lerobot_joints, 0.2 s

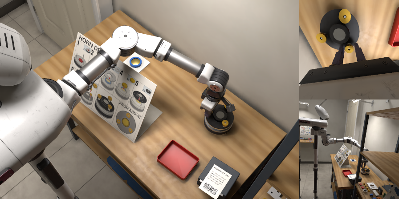R joints -7 99 107 81 79 76 11, 750 -304 895, 1 1 -100, -99 -14 -1, 33. Torso joints 676. Base. Camera 62 -655 2195, 36 37 -85, 70 -72 -1
{"j1.pos": -7.4, "j2.pos": 98.9, "j3.pos": 106.6, "j4.pos": 80.6, "j5.pos": 78.6, "j6.pos": 75.7, "j7.pos": 11.2, "grip.pos": 30, "t1.pos": 675.8, "forward.pos": 0.0, "left.pos": 0.0, "turn_left.pos": 0.0}

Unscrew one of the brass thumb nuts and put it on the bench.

{"j1.pos": -8.0, "j2.pos": 97.8, "j3.pos": 105.1, "j4.pos": 81.0, "j5.pos": 80.2, "j6.pos": 76.5, "j7.pos": 38.3, "grip.pos": 30, "t1.pos": 675.8, "forward.pos": 0.0, "left.pos": 0.0, "turn_left.pos": 0.0}
